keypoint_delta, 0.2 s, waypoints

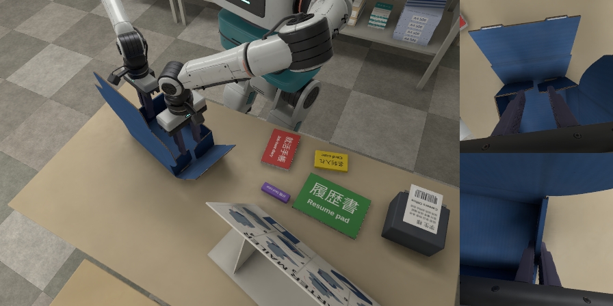R -325 782 697, -7 99 -7, -71 0 71, 9. L -165 738 526, -4 100 0, -70 -3 -71, 46. Base. Camera 823, -5 83 55, 100 6 0

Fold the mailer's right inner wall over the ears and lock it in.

R496513499498501504504501498 L499512496502502499508499506 B500500500
